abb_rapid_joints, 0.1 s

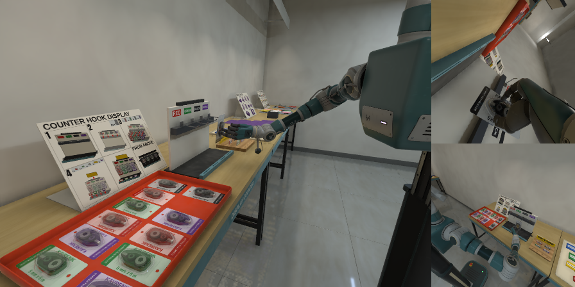R joints -19 78 -15 94 -130 -39 107, 538 -430 160, 96 -25 9, 25 97 1, 22, tips 15 22 124, 15 72 125, 6 45 62, -10 43 56, -22 42 51. Torso joints 713. Base. Camera 400 585 400, 16 -94 -28, -98 -18 2
MoveAbsJ [-18.5,77.5,-14.7,93.6,-130.3,-39.1,107.0], vmax, fine, tool0;
g_MoveTo 22.0;
Set_thumb [15.2,21.8,124.4];
Set_index [15.3,72.4,125.3];
Set_middle [6.3,45.3,62.3];
Set_ring [-10.1,42.7,56.1];
Set_little [-21.9,41.8,51.2];
Set_torso [713.5];
Set_base [0.0,0.0,0.0];

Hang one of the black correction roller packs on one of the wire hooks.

MoveAbsJ [-14.9,76.4,-16.8,92.2,-132.7,-38.1,108.9], vmax, fine, tool0;
g_MoveTo 7.0;
Set_thumb [16.5,41.5,119.9];
Set_index [17.6,52.5,120.3];
Set_middle [6.3,44.5,62.9];
Set_ring [-10.2,43.0,55.9];
Set_little [-21.6,41.8,51.2];
Set_base [0.0,-0.1,0.0];
